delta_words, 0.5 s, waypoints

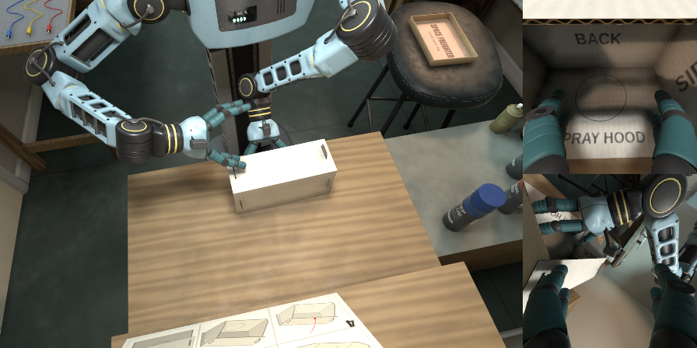R -57 602 427, 87 37 32, 10 -78 62, 112, tips 18 -63 132, 19 66 131, -19 66 131, -19 -66 131. L 12 774 435, 16 64 -75, -98 0 -21, 112, tips 19 66 131, 19 -66 131, -19 -66 131, -19 66 131. Base. Camera 801, -1 88 48, 100 1 0

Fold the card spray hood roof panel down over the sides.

R right 1 up 1 near 1 tipaway 0t502496498i500500500m500499500r500501500 L down 5 tipaway 0i500500500m500507503r500496501 B500500500
